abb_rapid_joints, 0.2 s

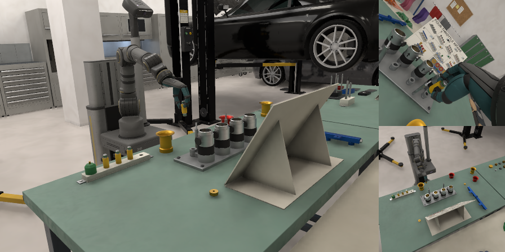R joints 39 4 24 96 21 31 -30, 558 -91 185, 25 -1 -97, 97 1 25, 25, tips 13 20 104, 17 57 105, 3 57 105. Torso joints 429. Base. Camera 1360 -859 419, -68 68 -28, 71 70 -4
MoveAbsJ [38.8,4.1,23.5,96.1,21.0,31.3,-29.7], vmax, fine, tool0;
g_MoveTo 24.8;
Set_thumb [12.7,19.8,104.4];
Set_index [17.5,57.1,105.3];
Set_middle [3.1,57.4,104.9];
Set_torso [429.4];
Set_base [0.0,0.0,0.0];

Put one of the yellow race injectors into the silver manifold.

MoveAbsJ [28.9,6.1,25.2,90.6,2.7,31.6,-7.0], vmax, fine, tool0;
g_MoveTo 10.0;
Set_thumb [13.7,29.4,102.4];
Set_index [17.3,50.3,103.5];
Set_middle [3.3,55.4,104.5];
Set_base [-0.3,0.1,0.0];
